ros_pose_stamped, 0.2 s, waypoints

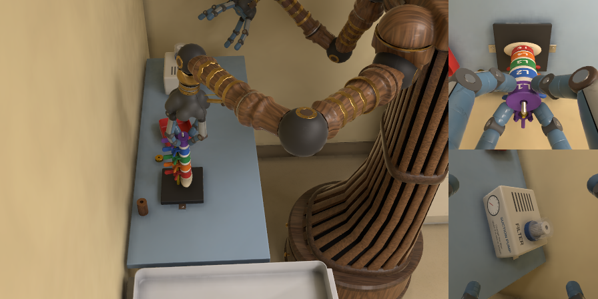R 646 -328 199, 63 59 -50, 73 -66 16, 195, tips 0 -110 179, 109 0 179, 0 109 179, -109 0 179. L 671 324 236, 12 3 -99, -81 58 -8, 39, tips 0 27 177, 26 1 177, 2 -31 179, -32 2 179. Base. Camera 413 1451 1328, 9 -70 -71, -99 -12 0
right_pose: {position: {x: 0.6461, y: -0.3277, z: 0.1991}, orientation: {x: -0.775, y: -0.388, z: -0.479, w: 0.140}}
right_gripper: {position: 0.1954}
right_thumb: {thumb_x: 0.0000, thumb_y: -0.1096, thumb_z: 0.1789}
right_index: {index_x: 0.1094, index_y: 0.0000, index_z: 0.1790}
right_middle: {middle_x: 0.0000, middle_y: 0.1094, middle_z: 0.1790}
right_ring: {ring_x: -0.1094, ring_y: 0.0000, ring_z: 0.1790}
left_pose: {position: {x: 0.6710, y: 0.3240, z: 0.2359}, orientation: {x: -0.458, y: 0.887, z: -0.013, w: 0.061}}
left_gripper: {position: 0.0387}
left_thumb: {thumb_x: 0.0000, thumb_y: 0.0273, thumb_z: 0.1769}
left_index: {index_x: 0.0264, index_y: 0.0010, index_z: 0.1773}
left_middle: {middle_x: 0.0017, middle_y: -0.0310, middle_z: 0.1790}
left_ring: {ring_x: -0.0316, ring_y: 0.0015, ring_z: 0.1793}
base: {forward: 0.0000, left: 0.0000, turn_left: 0.000}

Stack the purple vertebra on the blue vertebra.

right_pose: {position: {x: 0.6460, y: -0.3276, z: 0.1992}, orientation: {x: -0.775, y: -0.388, z: -0.479, w: 0.140}}
left_pose: {position: {x: 0.6659, y: 0.3235, z: 0.2369}, orientation: {x: -0.458, y: 0.887, z: -0.013, w: 0.060}}
left_gripper: {position: 0.0461}
left_thumb: {thumb_x: 0.0000, thumb_y: 0.0339, thumb_z: 0.1774}
left_index: {index_x: 0.0330, index_y: 0.0010, index_z: 0.1778}
left_middle: {middle_x: 0.0018, middle_y: -0.0360, middle_z: 0.1781}
left_ring: {ring_x: -0.0367, ring_y: 0.0016, ring_z: 0.1783}
